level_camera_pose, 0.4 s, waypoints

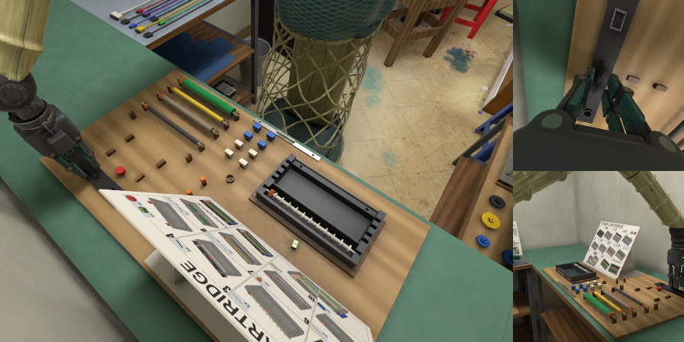R -403 523 339, 1 100 0, 63 0 78, 24. Camera 585, 1 85 52, 100 -1 0
R399631335501600500563500578024

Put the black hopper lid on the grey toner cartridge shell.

R398636336501600500563500578024
